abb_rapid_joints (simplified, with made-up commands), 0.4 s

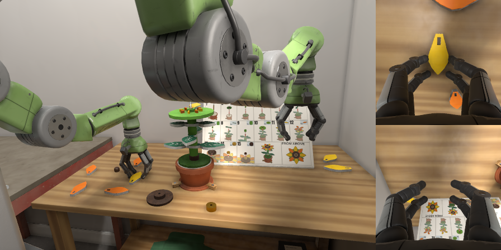R joints 17 11 54 44 126 140 9, 561 -345 180, 0 0 -100, -17 98 0, 49, tips 18 -32 147, 18 33 147, -18 32 146, -18 -32 146. L joints 1 -10 44 58 37 -113 -44, 486 203 15, 0 0 -100, -18 98 0, 37, tips 19 26 147, 18 -27 147, -18 -24 146, -18 24 146. Torso joints 725. Base. Camera -149 -307 402, 88 40 -26, 39 -92 -7
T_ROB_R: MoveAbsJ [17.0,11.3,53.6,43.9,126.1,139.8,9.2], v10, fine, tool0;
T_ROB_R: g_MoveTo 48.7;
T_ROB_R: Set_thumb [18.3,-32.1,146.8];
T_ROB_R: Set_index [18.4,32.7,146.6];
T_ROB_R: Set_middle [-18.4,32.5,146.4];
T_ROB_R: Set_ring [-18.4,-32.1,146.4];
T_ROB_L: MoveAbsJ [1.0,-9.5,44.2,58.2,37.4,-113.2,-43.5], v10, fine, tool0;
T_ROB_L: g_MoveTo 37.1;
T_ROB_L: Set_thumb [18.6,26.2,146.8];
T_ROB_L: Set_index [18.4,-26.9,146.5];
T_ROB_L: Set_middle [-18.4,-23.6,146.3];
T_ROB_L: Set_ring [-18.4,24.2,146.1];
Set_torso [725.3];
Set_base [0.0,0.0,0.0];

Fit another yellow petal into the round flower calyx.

T_ROB_R: MoveAbsJ [17.0,11.3,53.7,43.9,126.0,139.8,9.1], v10, fine, tool0;
T_ROB_R: Set_thumb [18.3,-32.9,146.9];
T_ROB_R: Set_index [18.4,32.9,146.5];
T_ROB_R: Set_middle [-18.4,32.6,146.3];
T_ROB_R: Set_ring [-18.4,-31.6,146.6];
T_ROB_L: MoveAbsJ [1.1,-10.4,45.8,58.8,38.5,-115.1,-42.6], v20, fine, tool0;
T_ROB_L: g_MoveTo 20.0;
T_ROB_L: Set_thumb [18.6,18.2,144.8];
T_ROB_L: Set_index [18.4,-14.5,143.4];
T_ROB_L: Set_middle [-18.4,-14.6,144.3];
T_ROB_L: Set_ring [-18.4,15.0,143.3];
Set_base [0.1,0.1,0.0];
